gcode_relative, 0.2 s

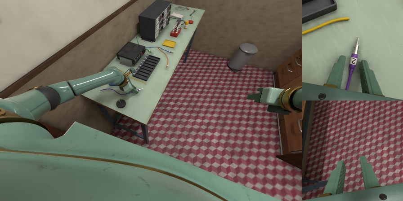R 460 -278 1065, 57 7 -82, 11 -99 -1, 28. L 498 272 816, 33 -34 -88, -71 -71 1, 28. Base. Camera 107 23 1431, 49 17 -86, 33 -94 0

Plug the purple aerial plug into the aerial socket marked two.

T2 G91 G1 X2.3 Y-2.1 Z-1.5
